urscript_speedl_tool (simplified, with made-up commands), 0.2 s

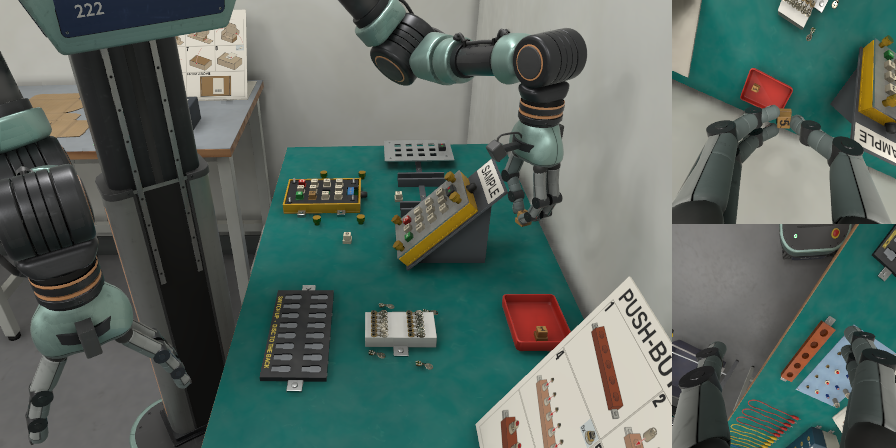R -261 476 418, 0 100 0, 86 0 52, 126, tips 0 -75 146, 12 74 147, -12 74 147. L 273 467 759, 0 100 0, -37 0 93, 10, tips 0 15 145, 12 -13 146, -12 -13 147. Base. Camera 679, -2 54 84, 100 4 0

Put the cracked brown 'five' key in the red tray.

right: speedl(in_tool([-0.005, -0.001, 0.003, 0.00, 0.00, 0.00]), a=5)
right: rq_move(0)
right: set_thumb([0.000, 0.000, 0.000])
right: set_index([0.000, 0.000, 0.000])
right: set_middle([0.000, 0.000, 0.000])
left: speedl(in_tool([-0.025, -0.073, 0.200, 0.01, -0.02, -1.74]), a=5)
left: rq_move(255)
left: set_thumb([0.000, 0.000, 0.000])
left: set_index([0.000, 0.000, 0.000])
left: set_middle([0.000, 0.000, 0.000])
set_base([0.000, 0.000, 0.00])
